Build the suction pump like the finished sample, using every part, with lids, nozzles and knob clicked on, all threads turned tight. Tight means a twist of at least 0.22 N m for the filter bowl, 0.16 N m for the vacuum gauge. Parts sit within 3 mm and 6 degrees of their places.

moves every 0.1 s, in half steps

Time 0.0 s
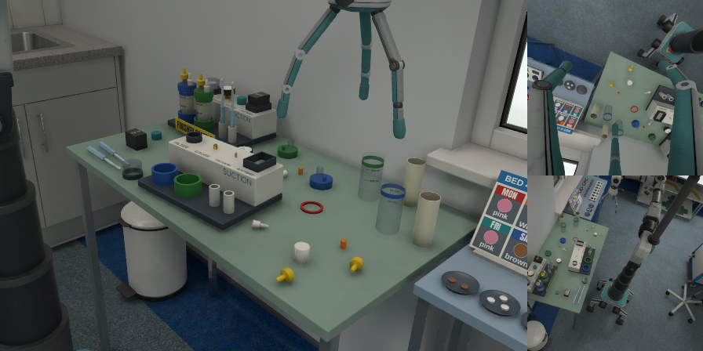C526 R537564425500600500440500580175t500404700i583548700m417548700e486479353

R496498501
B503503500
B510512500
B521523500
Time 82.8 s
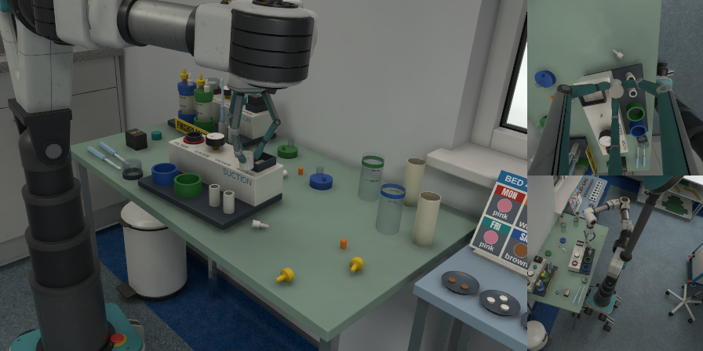C526 R496615502501600500401501488026t500482699i518510699m483510699e506537412

R397462642
R397460642e568492682
R399460641e552486690
R399460641e536482695
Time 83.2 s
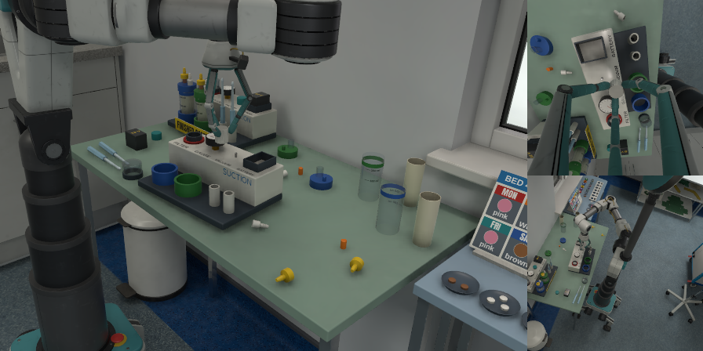C526 R481609524501600499401501488026t500482699i518510699m483510699e519536442

R399466641e520484693
R402480639e504492687
R407500628e489502673
R428530596
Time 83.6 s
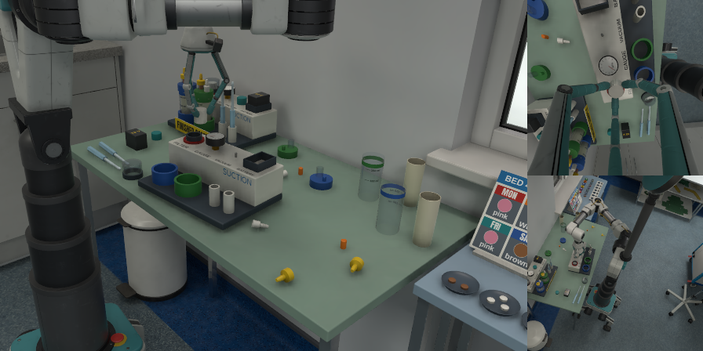C526 R467606545501600499401500488026t500482699i518510699m483510699e521534473

R453554559
R477554526
R491538508
hold
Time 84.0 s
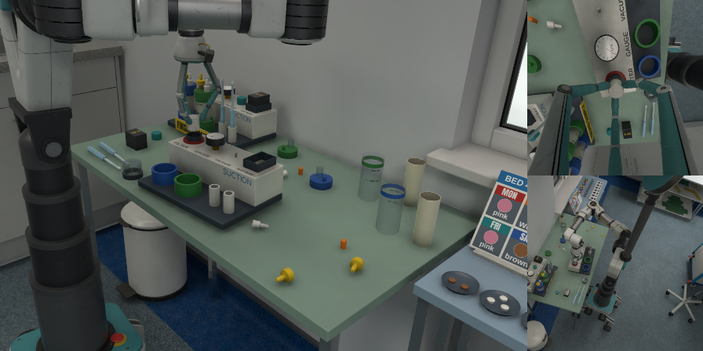C526 R463614551500600500401500488026t500482699i518510699m483510699e519538483

R497506502
Ri490495497
hold
hold
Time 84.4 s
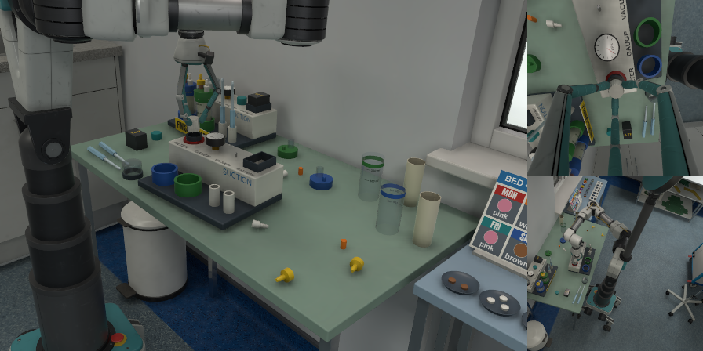C526 R463615551500600500401500488026t500482699i518510699m483510699e519539483

R497500500
R498504501
R500508500
R500510500498500501500
R500512500
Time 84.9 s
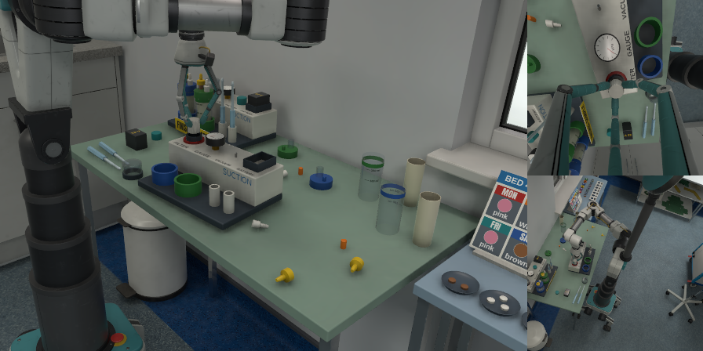C526 R463616551500600500401500488026t500482699i518510699m483510699e519540483

R498514501
R497514500
R497514500
R497514500
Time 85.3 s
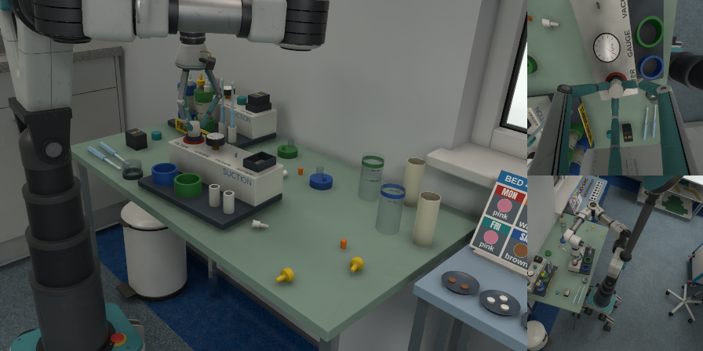C526 R463618551500600499401499488026t500482699i518510699m483510699e519541483

R497514500
R498514501
R497512502
R496512501
